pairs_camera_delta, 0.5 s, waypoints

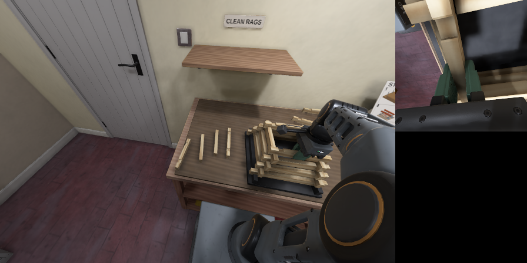R 377 84 490, 0 67 74, 20 -72 66, 15. Base. Camera 1398, 0 -67 -74

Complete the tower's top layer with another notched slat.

position x=+0 y=+2 z=+2 rotation rx=+0.0 ry=+0.2 rz=-0.2 grip=+26 | base forward=+0 left=+0 turn_left=+0.0
